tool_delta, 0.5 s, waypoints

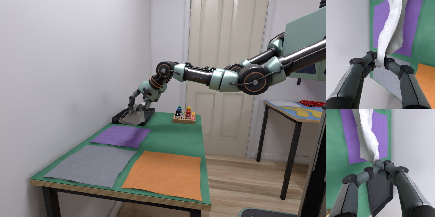R -95 199 979, -66 75 -2, -75 -65 13, 0, tips 0 -11 143, 12 -4 144, -12 1 143. L -129 198 785, -61 75 25, 74 65 -13, 0, tips 0 7 146, 12 -4 146, -12 -5 147. Base. Camera 386, 0 24 97, 100 -2 0

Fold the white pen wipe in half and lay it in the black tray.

R500505503497500500500t500517492i500486492m500489494 L500495504503500500500t500474485i500520489m500520489
